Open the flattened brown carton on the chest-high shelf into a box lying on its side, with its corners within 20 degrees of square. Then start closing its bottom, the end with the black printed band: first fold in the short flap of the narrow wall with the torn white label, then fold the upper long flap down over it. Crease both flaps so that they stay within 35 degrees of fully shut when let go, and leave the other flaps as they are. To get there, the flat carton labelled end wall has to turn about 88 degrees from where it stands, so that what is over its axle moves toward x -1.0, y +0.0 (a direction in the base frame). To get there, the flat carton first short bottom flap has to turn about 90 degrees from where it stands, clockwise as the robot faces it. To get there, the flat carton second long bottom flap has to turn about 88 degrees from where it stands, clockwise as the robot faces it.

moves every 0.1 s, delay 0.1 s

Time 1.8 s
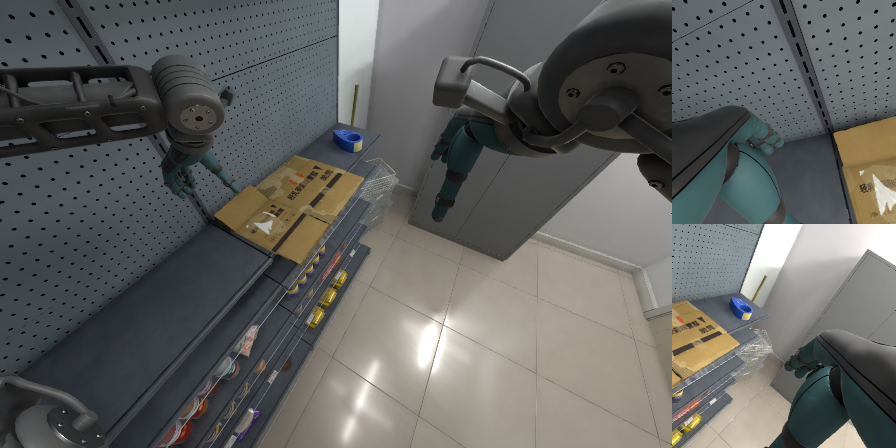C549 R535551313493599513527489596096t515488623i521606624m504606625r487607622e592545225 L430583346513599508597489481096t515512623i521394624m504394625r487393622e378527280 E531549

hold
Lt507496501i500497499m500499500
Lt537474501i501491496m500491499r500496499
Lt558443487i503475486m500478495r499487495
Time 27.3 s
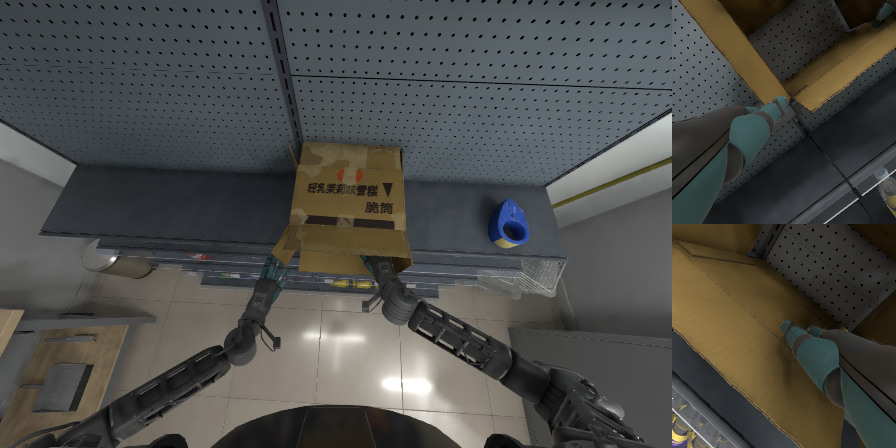C569 R528693287497598518485482597029t555604574i527643597m504653602r482645598e611631207 L453695269506592538483539409028t556396574i526359600m504347601r482358601e376618186 E500569

L540500482r500497496
L545500493
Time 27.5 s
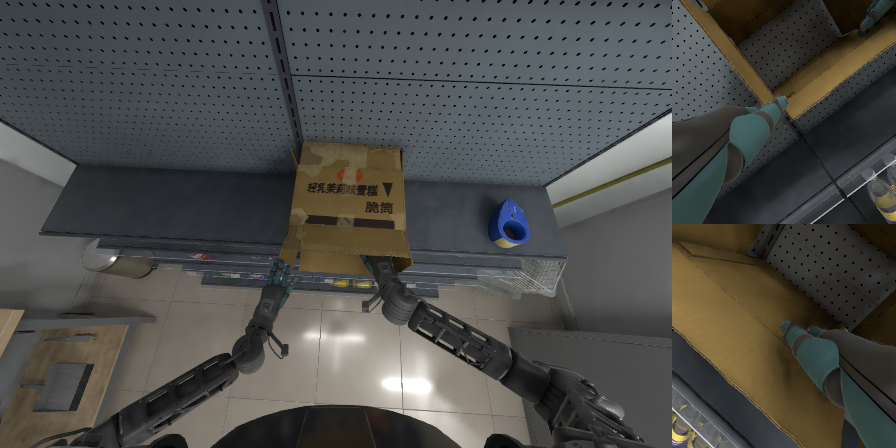C569 R528693287497598518485482597029t555604574i527643597m504654602r482645598e611631207 L460695265506592538484539409028t556396574i526359600m504347601r482358601e381622183 E500569

L546500498e531527498
L541499504i501497496
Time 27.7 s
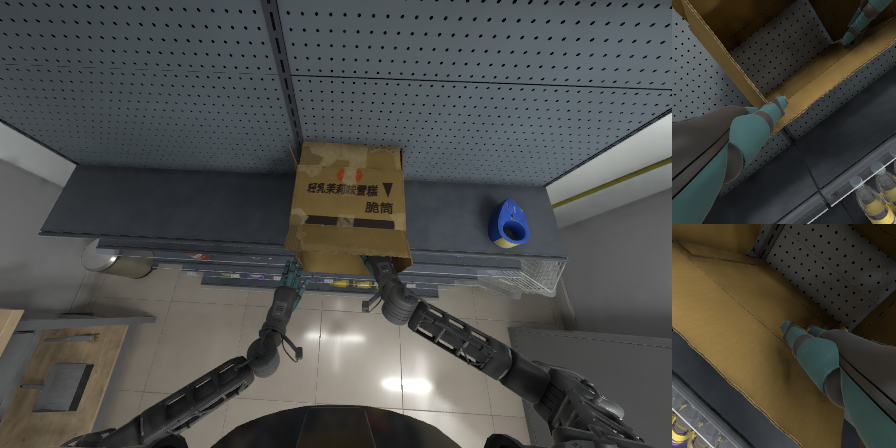C569 R529693287497598518485482597029t555604574i527643597m504654602r482645598e611631207 L470695265506592538484539409028t556396574i526359600m504347601r483358601e388628182 E500569

Rm499492508 L534498513
L526498519i502497495
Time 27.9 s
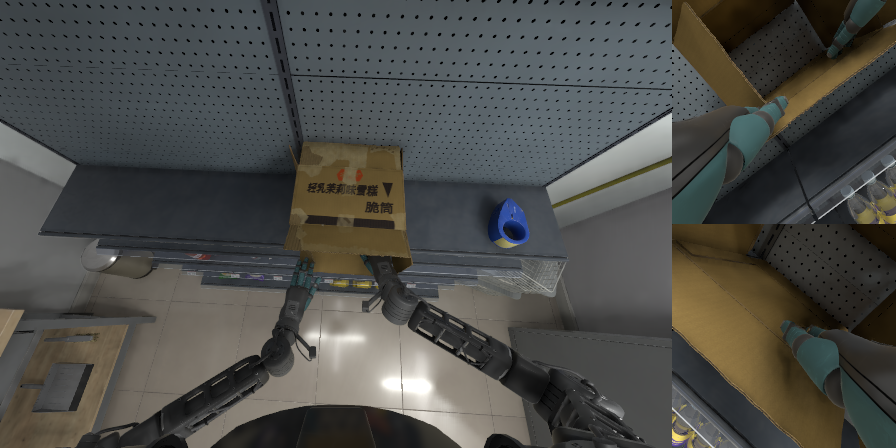C569 R529693287497598518485482597029t555604574i527643597m504654602r482645598e611631207 L478694267506592538484539409028t556396574i526359600m504347601r483358601e394633183 E500569

L518498521i502497494
L512499519i501497496
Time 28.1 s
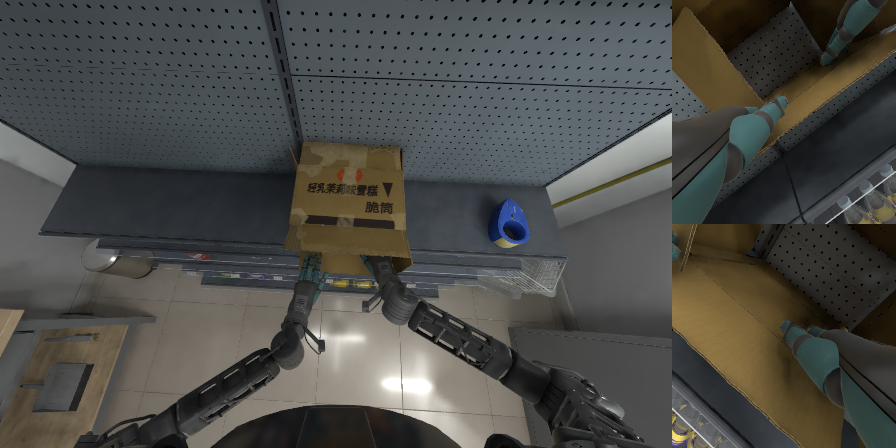C569 R529693287497598518485482597029t555604574i527643597m505653602r482645598e611631207 L482694271506592538483539409028t556396574i527358599m504347602r483358601e398636185 E500569

L508499516i500499499
L505498513
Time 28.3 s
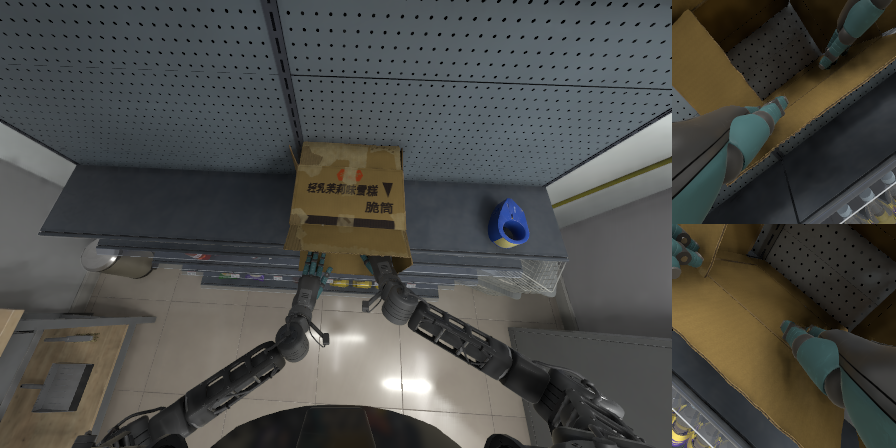C569 R529693287497598518485482597029t555604574i527643597m505653602r482645598e611631207 L484694275506592539483539409028t556396574i527358599m504347602r483358601e400638187 E500569

L503498510m501499500
Rm498493508 L502498508i500499498
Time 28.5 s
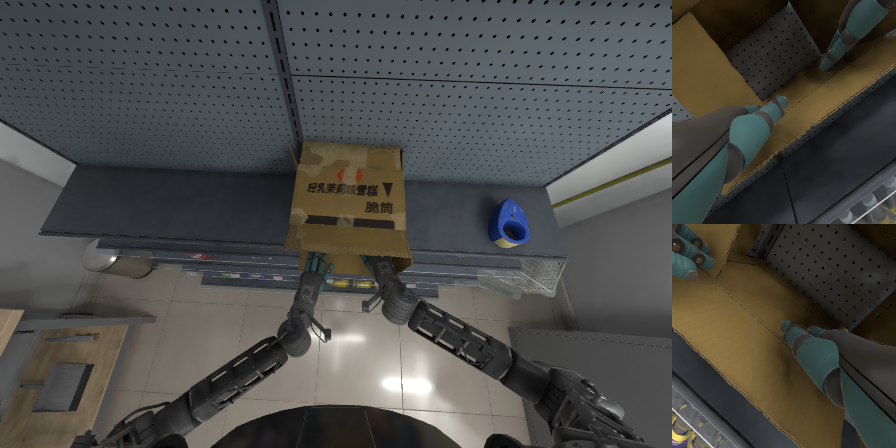C569 R529693287497598518485482597029t555604574i527643597m505653602r482645598e611631207 L484693277507592539483539409029t556396574i527358599m504347603r483358601e401638188 E500569

hold
Lm501501501
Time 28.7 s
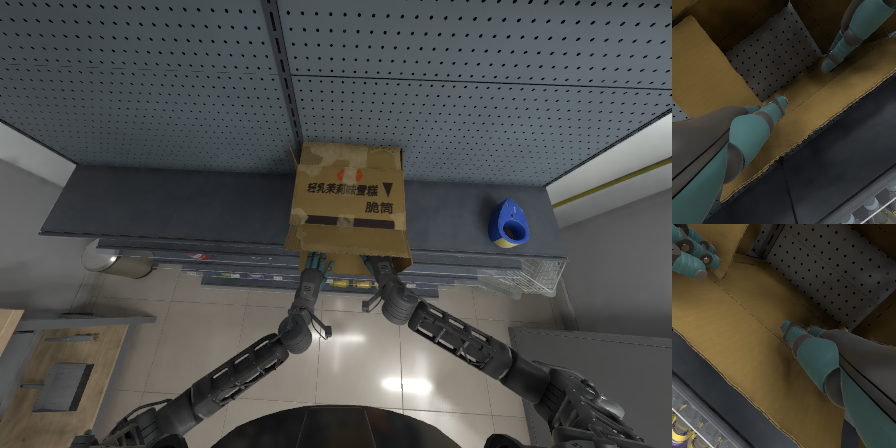C569 R529693287497598518485482597029t555604574i527643597m504654602r482645598e611631207 L485693278507592539483539409028t556396574i527359600m504347603r483358601e402639189 E500569

Li500500499m501502502
Rm499493507 Lm501501501
R500501498499502500500 Li500499499m500500499
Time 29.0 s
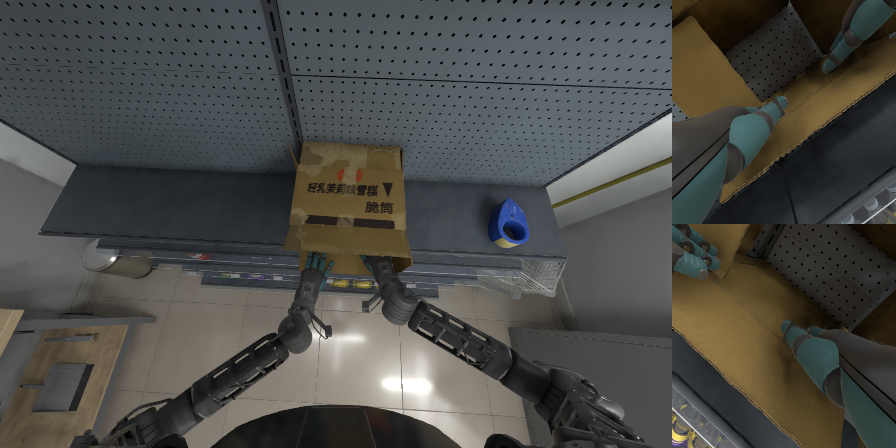C569 R528693287497598518485482597029t555604574i527643597m504654602r482645598e611631207 L485693278507592539483539410027t556396574i527360602m505348604r483358601e402639189 E500569

R498494497503504500500e498502497 Li500496495m500498498
R497488492507505501500m499493507 Lm499498497
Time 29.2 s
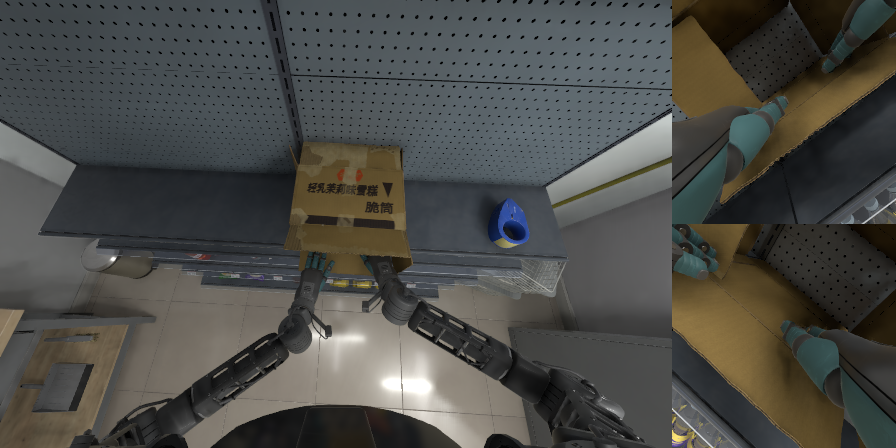C569 R528693286497598519486481597028t555604574i527643597m504652604r482645598e610632206 L485693278507592539483539410027t556396574i527360602m505348604r483358601e402639189 E500569

R497485484510503501500m499498502 Lm499498497
R497484474513501501500m501504495 Lm499499498
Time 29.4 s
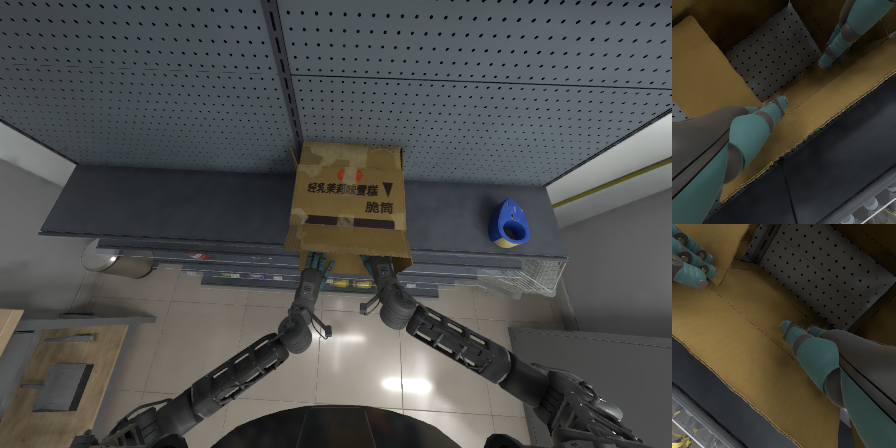C569 R528690285497597525490475596026t555604574i527643597m503647609r482645598e610631203 L485693278507592539483539409028t556396574i526359601m505347603r483358601e401639189 E500569

R496483466514500501500m501506493 Lm499498497
R494481459515499502500m501505494 Lm499499498
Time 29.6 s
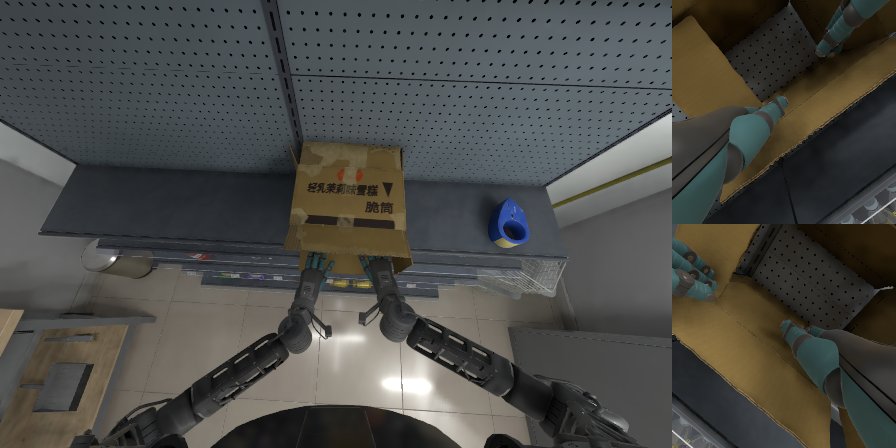C569 R527686279497594534490466593027t555604574i527643597m504649606r482645598e612630196 L485693278507592538483539409028t556396574i526360601m505347602r483358601e401639189 E500569

R492478454515499502500e506488471
R490474455514500501500e504490475 Lm499500500
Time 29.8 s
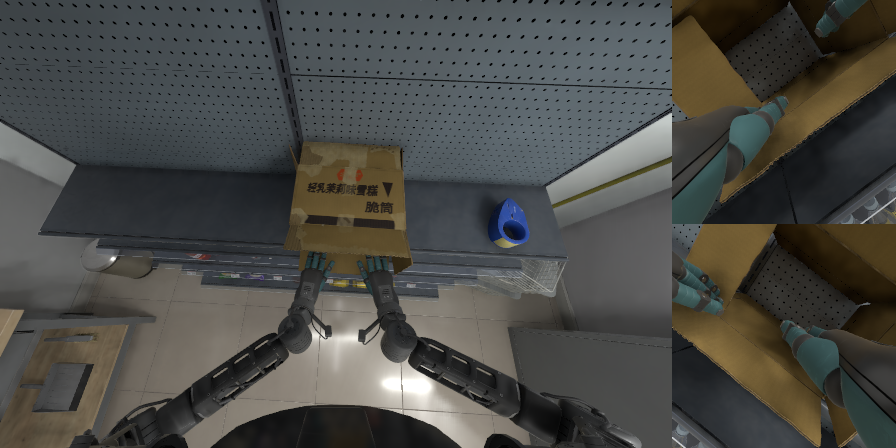C569 R526682271495590544490456589029t555604574i527643597m504652602r482645598e613627190 L485693278507592538483539409028t556396574i526360601m504347601r483358601e401639189 E500569

R489469465514500501500m500501500 Lm500499500
R488462477513500501500
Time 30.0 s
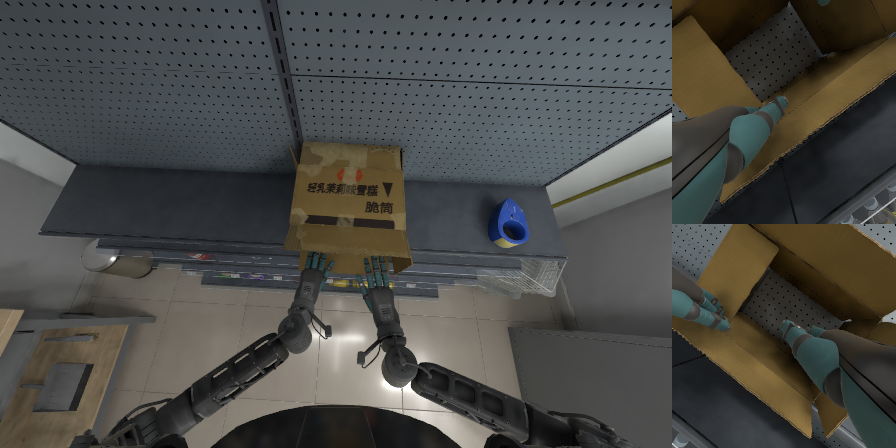C569 R524676262495585553491447584029t555604574i527643597m504653602r482645598e613626186 L485693278507592538483539409028t556396574i526360601m504347601r483358601e401639189 E500569

R488455486512500501500
R487451493511500501500
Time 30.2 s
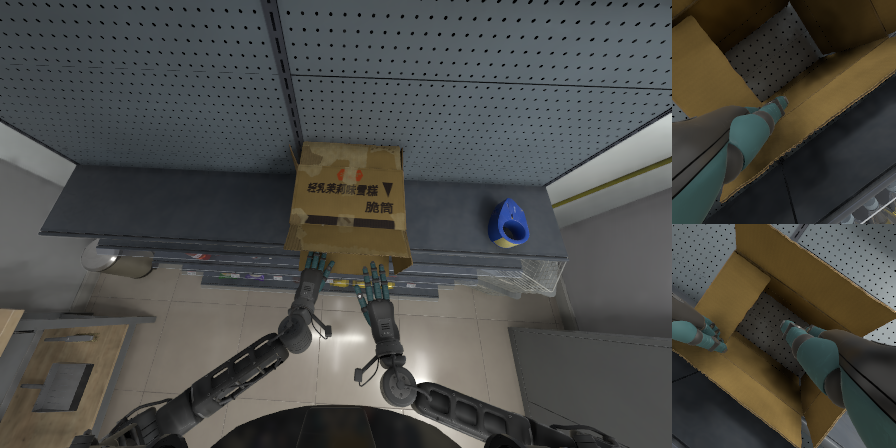C569 R521667258494580560492439579029t555604574i527643597m504654602r482645598e613625183 L485693278507592539483539409028t556396574i526360601m504346602r483358601e401639189 E500569

R489452500510500501500
R491457506509500501500
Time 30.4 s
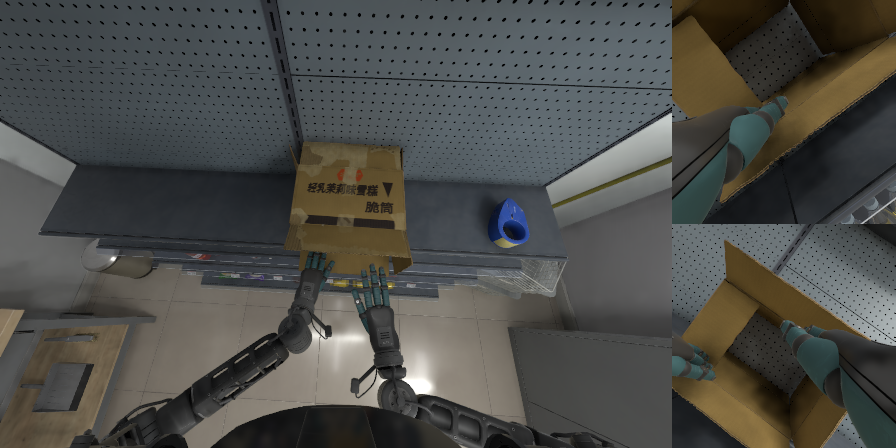C569 R519657257493575566492433574029t555604574i527643597m504654602r482645598e612626182 L485693278507592539483539409028t556396574i526360601m504346602r483358601e402639189 E500569

R493465510508500501500
R494475516506499501500
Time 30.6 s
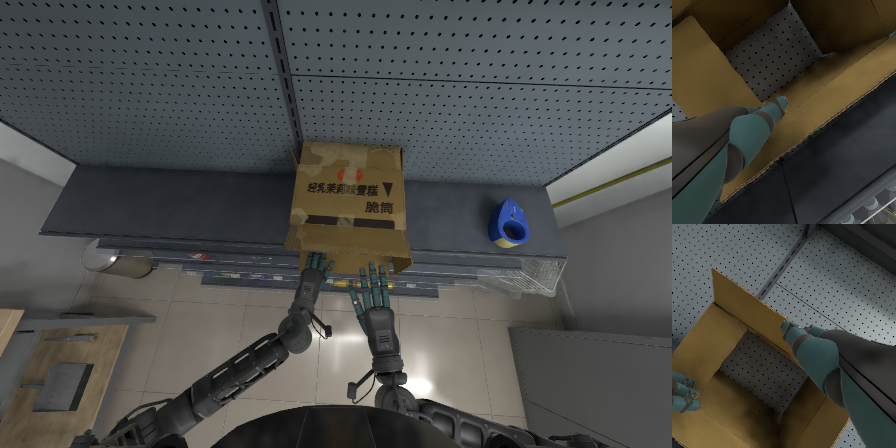C569 R517646260493569572493428569029t555604574i527643597m504654602r482645598e610627182 L485693278507592539483539409028t556396574i526360601m504346602r483358601e402639189 E500569

R496488526
R498503525499500500500e494509514
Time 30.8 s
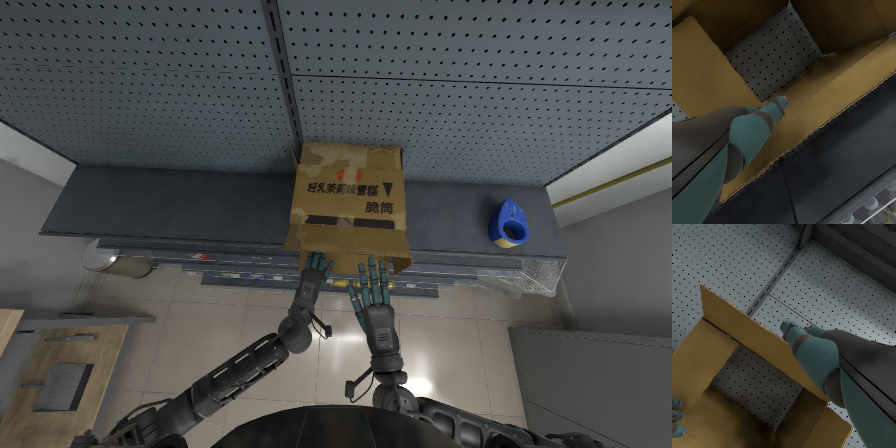C569 R516643263492568573493426567029t555604574i527643597m504654602r482645598e609629184 L485693278507592539483539409028t556396574i526360601m504346602r483358601e402639189 E500569

R498516511497500500500
R499529497495500499500
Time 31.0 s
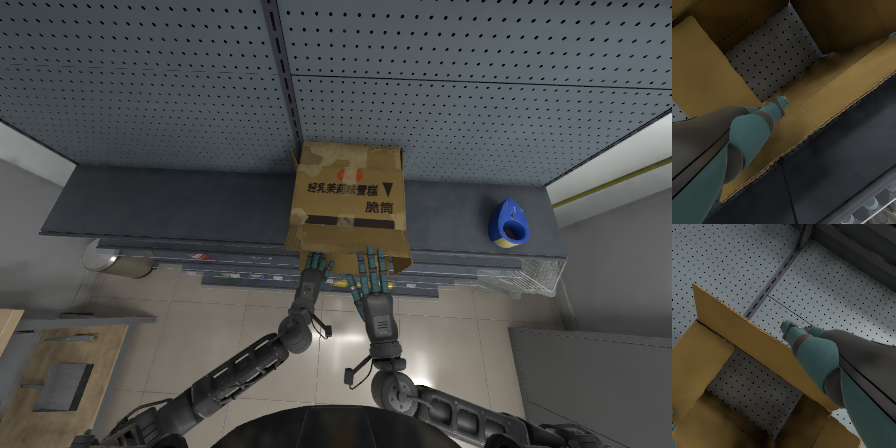C569 R515645268492569572493427568029t555604574i527643597m504654602r482645598e608630186 L485693278507592539483539410028t556396574i526360601m504346602r483358601e402639189 E500569

R500542490494500499500
R500549494494500500500
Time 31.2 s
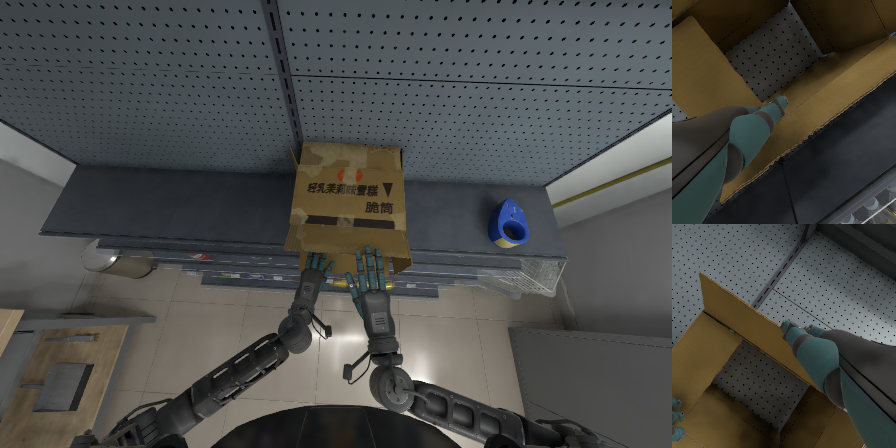C569 R515652266493571570492430571029t555604574i527643597m504654602r482645598e608630185 L485693278507592539483539409028t556396574i526360601m504346602r483358601e402639189 E500569

R501549503494500500500
R502541512495500499500
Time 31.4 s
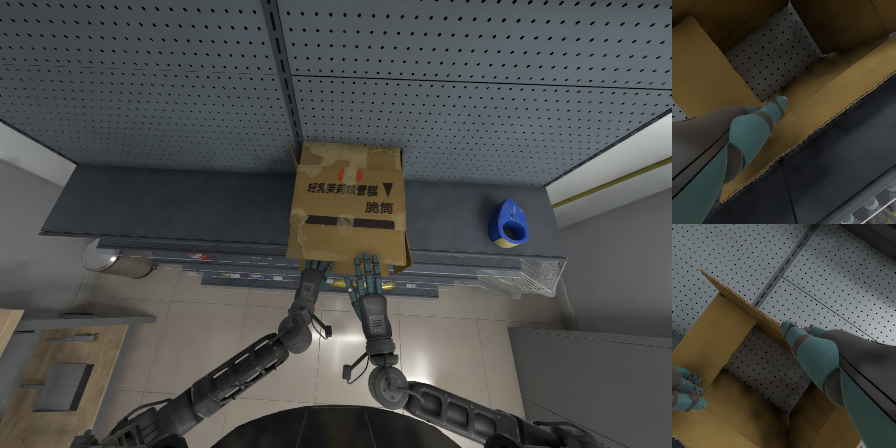C569 R515665266493575566492434574030t555604574i527643597m504654602r482645597e607631186 L485693278507592539483539409028t556396574i526360601m504346602r483358601e402639189 E500569

R502529515495500499500
R502519516496500500500m500500499
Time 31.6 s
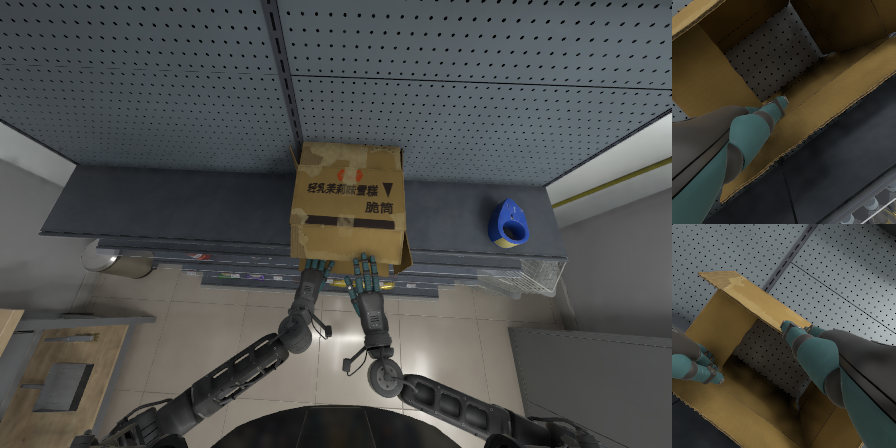C569 R516670268493576564492435576030t555604574i527643597m504654601r482645597e606632187 L485693278507592539483539409028t556396574i526360601m504346602r483358601e402639189 E500569

R502513516497500500500m500499500 L500500498
R501509515m500499501e498504511 L499500497
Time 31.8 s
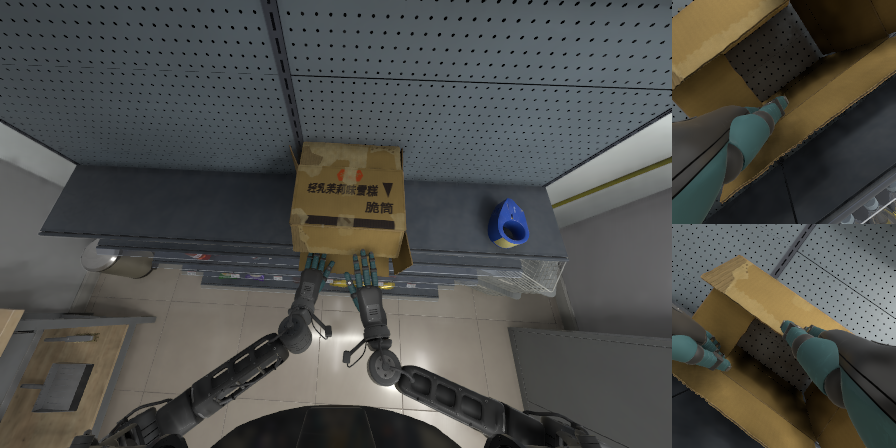C569 R516674271493578562492437577030t555604574i527643597m504655600r482645597e605633189 L485693278507592539483539409028t556396574i526360601m504346602r483358601e402639189 E500569

R501506514 L499500494
R501503510499500500500 L499500493
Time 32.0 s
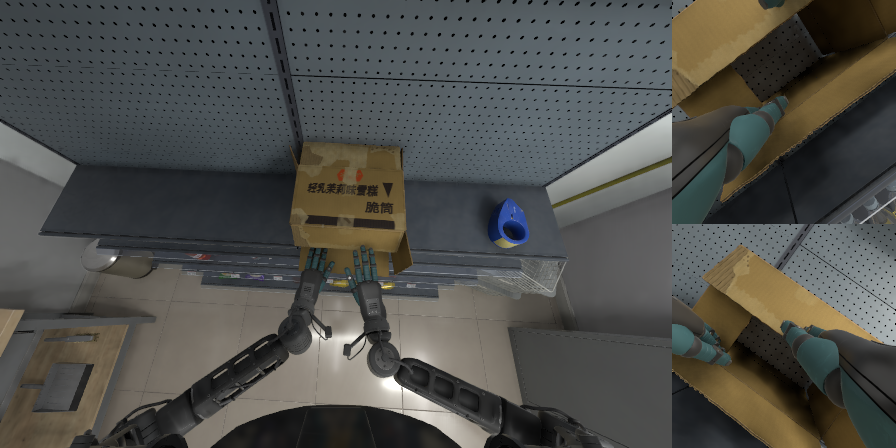C569 R516675274493578562492438578030t555604574i527643597m504655600r482645597e605634191 L484693277507592539483539409028t556396574i526360601m504346601r483358601e401638188 E500569

R500500500m500498503 L499500492m499500500
R499497493 L498500492501501500500m500501501
